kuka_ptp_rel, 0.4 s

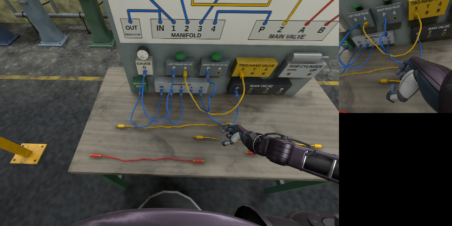R joints 32 81 -75 126 16 -22 121, 375 -193 912, 5 72 -69, 93 -28 -23, 17, tips 14 19 90, 14 60 91, 6 36 62, -8 34 55, -18 33 50. Torso joints 735. Base. Head 2 56. Camera 121 -1 1444, 56 2 -83, 3 -100 0

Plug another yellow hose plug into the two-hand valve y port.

PTP_REL {A1 -5.59, A2 -6.82, A3 -1.02, A4 -6.14, A5 -23.22, A6 0.79, A7 1.27}
GRIP(17.5)
